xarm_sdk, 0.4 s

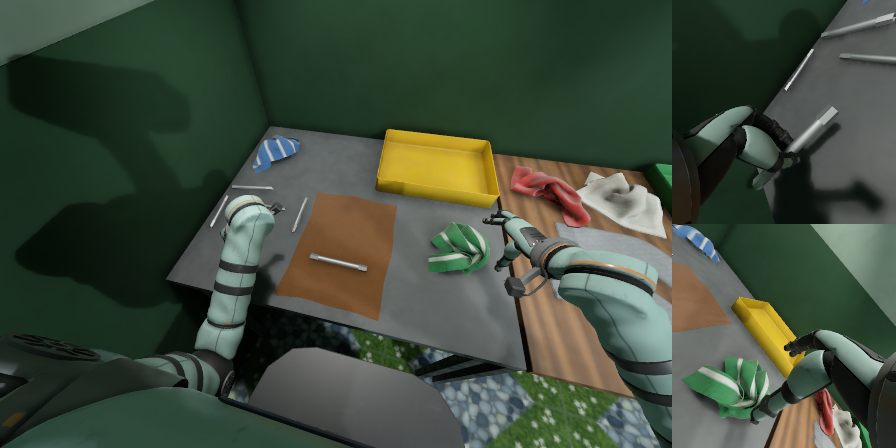R 449 -221 942, 29 7 -96, 93 23 29, 81, tips 13 -10 103, 18 89 104, 3 90 105. L 368 344 834, -2 -3 -100, -12 -99 3, 11, tips 13 -26 105, 17 -49 106, 4 -49 106. Base. Head 14 49. Camera 120 19 1382, 56 16 -81, 25 -97 -3
right.set_servo_cartesian([449.4, -220.8, 942.2, 162.9, -0.1, 104.2])
right.set_gripper_position(850)
right.move_thumb(12.8, -10.4, 103.3)
right.move_index(17.8, 89.0, 104.3)
right.move_middle(3.4, 89.7, 105.3)
left.set_servo_cartesian([368.0, 343.6, 834.5, 178.0, 0.8, -7.0])
left.set_gripper_position(111)
left.move_thumb(12.8, -26.0, 105.2)
left.move_index(17.3, -49.1, 105.8)
left.move_middle(4.0, -49.2, 105.9)
base.move(0.0, 0.0, 0.0)
head.move(14.3, 48.6)

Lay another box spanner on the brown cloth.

right.set_servo_cartesian([449.3, -220.9, 942.3, 162.9, 0.0, 104.2])
right.move_thumb(12.6, -10.3, 103.3)
right.move_middle(3.4, 89.6, 105.3)
left.set_servo_cartesian([379.2, 299.9, 845.8, 174.6, 1.1, -22.0])
left.set_gripper_position(0)
left.move_thumb(14.2, -42.3, 100.3)
left.move_index(16.9, -39.9, 102.6)
left.move_middle(4.1, -43.6, 103.6)
base.move(0.0, 0.2, 0.0)
head.move(14.2, 48.6)
